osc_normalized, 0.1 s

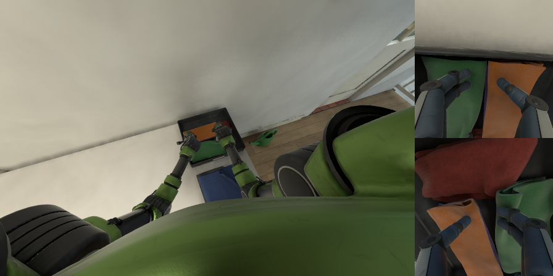R 515 -204 61, 14 1 -99, -98 12 -14, 44, tips 0 -31 145, 12 30 147, -12 30 147. L 496 -9 66, 13 1 -99, 99 5 13, 45, tips 0 31 145, 12 -31 147, -12 -30 147. Base. Camera 93 -17 955, 42 -11 -90, -26 -97 0

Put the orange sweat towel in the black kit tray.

[0.040, 0.007, 0.006, -0.003, -0.010, 0.014, 0.30, 0.000, 0.000, 0.000, 0.000, 0.000, 0.000, 0.000, 0.000, 0.000, 0.004, 0.004, 0.037, 0.001, 0.020, 0.000, 0.29, 0.000, 0.000, 0.000, 0.000, 0.000, 0.000, 0.000, 0.000, 0.000, 0.000, 0.000, 0.000]
